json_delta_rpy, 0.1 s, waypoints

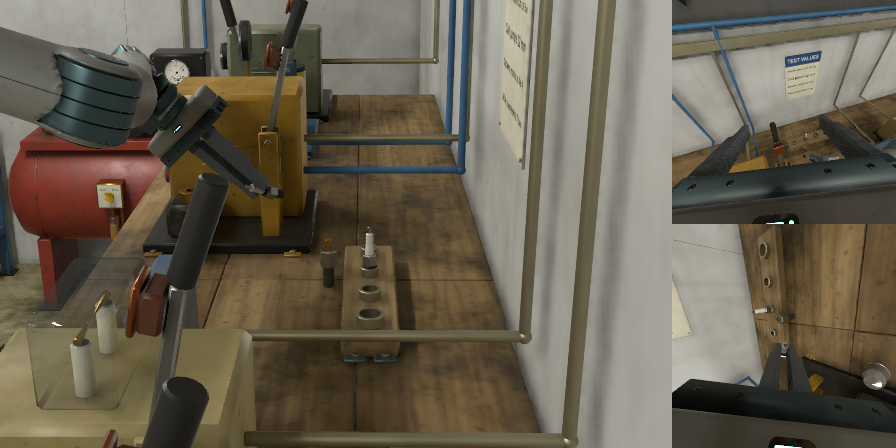R 622 141 157, 72 6 -69, -69 23 -69, 11. L 548 296 568, 83 -25 -50, -24 -97 8, 128. Camera 789 -1267 612, -3 94 -35, 100 3 -1

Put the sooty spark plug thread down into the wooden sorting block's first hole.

{"right": {"position": {"x": 22.6, "y": 0.7, "z": 7.9}, "rotation": {"roll": -14.3, "pitch": 2.0, "yaw": 15.9}, "grip": 0.00}, "left": {"position": {"x": 0.0, "y": -0.7, "z": 0.1}, "rotation": {"roll": 0.1, "pitch": 0.0, "yaw": 0.0}}}
